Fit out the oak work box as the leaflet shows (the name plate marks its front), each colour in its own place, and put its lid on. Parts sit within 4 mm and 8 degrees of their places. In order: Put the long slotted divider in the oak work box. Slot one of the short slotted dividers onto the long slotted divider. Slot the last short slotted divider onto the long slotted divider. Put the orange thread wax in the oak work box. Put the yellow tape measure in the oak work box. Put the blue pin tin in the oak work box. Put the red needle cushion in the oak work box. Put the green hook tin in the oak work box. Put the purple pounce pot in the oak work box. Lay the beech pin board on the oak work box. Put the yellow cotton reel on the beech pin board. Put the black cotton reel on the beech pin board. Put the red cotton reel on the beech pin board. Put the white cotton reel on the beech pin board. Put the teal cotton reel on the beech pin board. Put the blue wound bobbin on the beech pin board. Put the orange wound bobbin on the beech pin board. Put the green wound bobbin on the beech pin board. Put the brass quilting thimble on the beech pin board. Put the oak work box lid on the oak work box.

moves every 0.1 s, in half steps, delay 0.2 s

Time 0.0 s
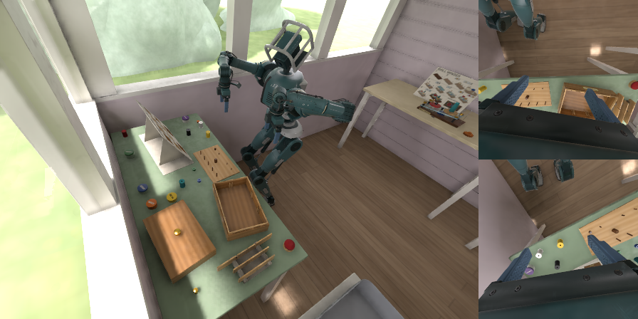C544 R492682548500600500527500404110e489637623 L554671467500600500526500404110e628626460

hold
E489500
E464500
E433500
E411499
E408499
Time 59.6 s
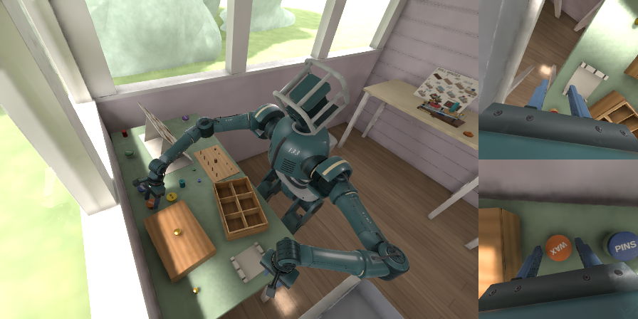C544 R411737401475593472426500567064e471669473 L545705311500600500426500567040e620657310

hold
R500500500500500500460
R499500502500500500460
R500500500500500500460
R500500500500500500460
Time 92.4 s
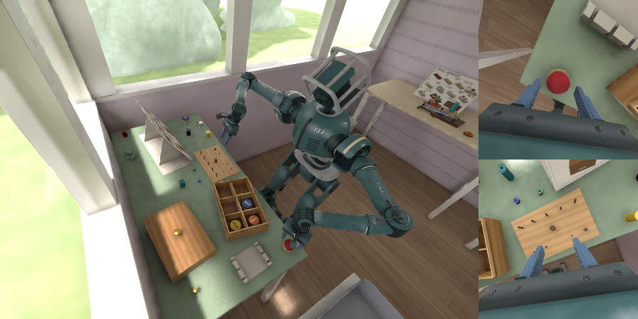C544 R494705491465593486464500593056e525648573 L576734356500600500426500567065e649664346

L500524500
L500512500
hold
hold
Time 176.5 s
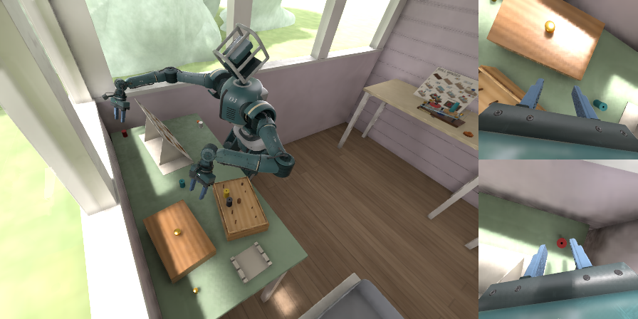C544 R331712532482593467413500549045e406656589 L469705396475593472426500567056e557658404

R497532501
R498514499
R500504500
hold
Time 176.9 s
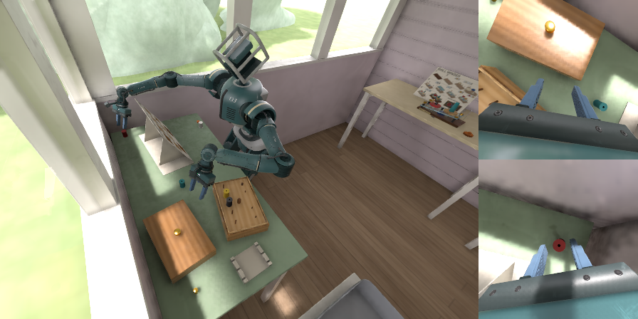C544 R330722533482593467413500549045e405662586 L469705396475593472426500567056e557658404

hold
hold
R501514498
R501526498
R501534498
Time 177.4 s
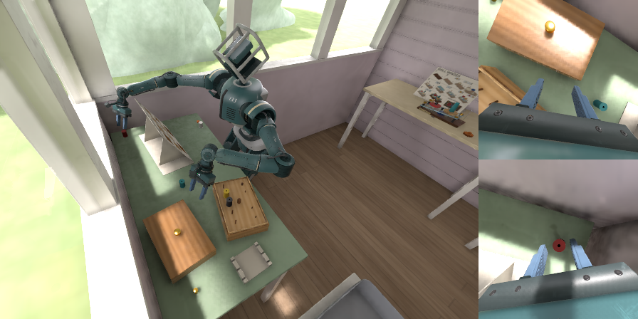C544 R330723533482593467413500549045e405662586 L469705396475593472426500567056e557658404

R501534498
R502534501
R499530502
R500526500
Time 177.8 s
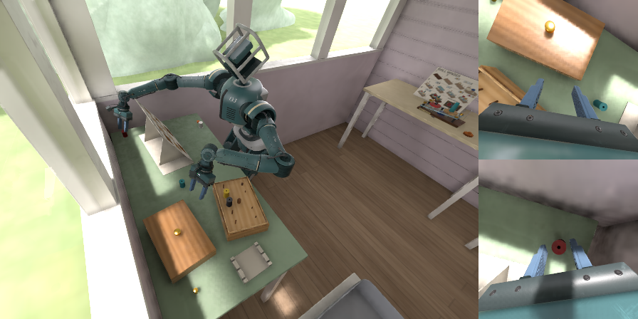C544 R330730532482593467413501549045e406666585 L469705396475593472426500567056e557658404

R501520498
R500510500
hold
hold
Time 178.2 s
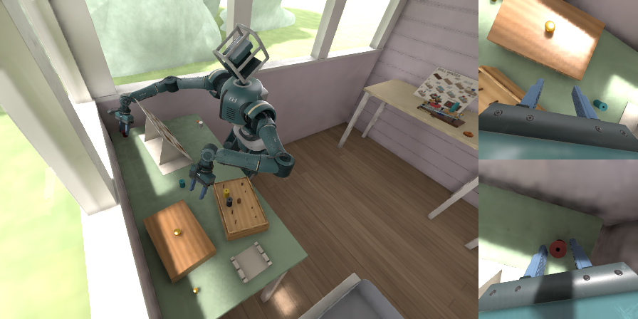C544 R330736532482593467413500549045e406669583 L469705396475593472426500567056e557658404

R500500500500500500460
R500500500500500500460
R500500500500500500460
hold
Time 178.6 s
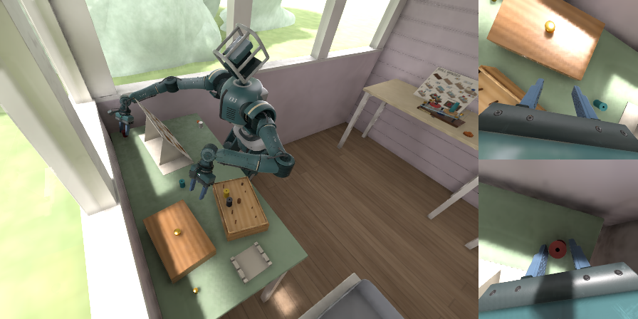C544 R330736532482593467413500549037e406669583 L469705396475593472426500567056e557658404

hold
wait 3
R500480500
R500456500
R500430500
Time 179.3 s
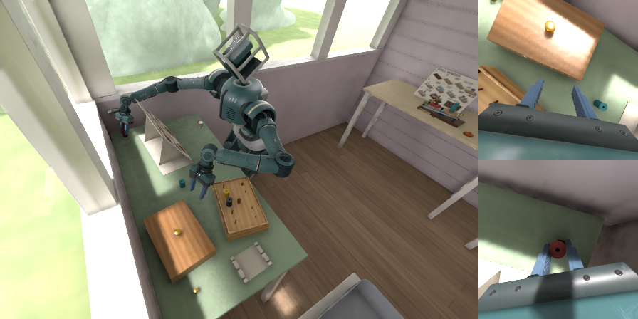C544 R330735532482593467413501549028e406668584 L469705396475593472426500567056e557658404

R503414499
R504402498e499446513 Le501500498
R504398498
R505394496
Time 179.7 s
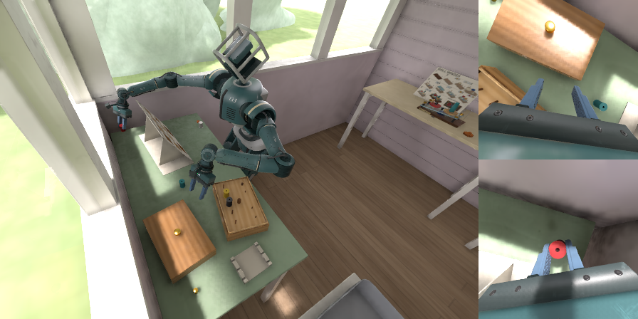C544 R331719532482593467413500549028e406658588 L469705396475593472426500567056e557658404

R506396494
R506404494
R505418496
R504440498
